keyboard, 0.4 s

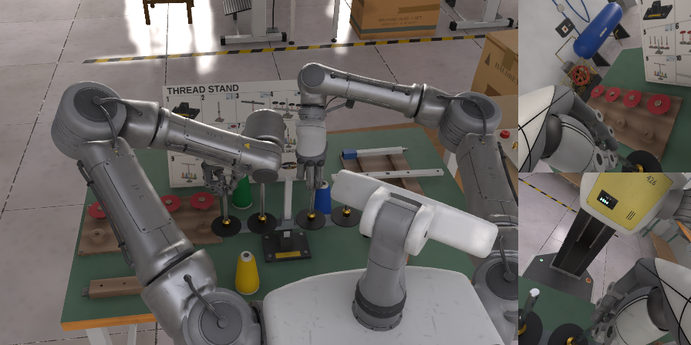R 124 807 938, 1 100 0, -15 0 -99, 0, tips 17 43 134, 26 59 135, 7 60 135, -11 43 69. L -84 805 910, -1 100 0, 89 0 -45, 0, tips 17 -43 134, 26 -58 135, 6 -60 135, -11 -43 69. Base. Camera 1028, -1 64 77, 100 1 0

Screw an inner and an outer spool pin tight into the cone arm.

R> d1 s1 e39 thumb 1 4 -1 index 0 -1 -1 middle 0 -1 -1 ring 0 0 -5 L> a1 s1 e39 thumb 1 -3 -1 index -1 1 0 middle 0 1 -1 ring 0 -1 -5
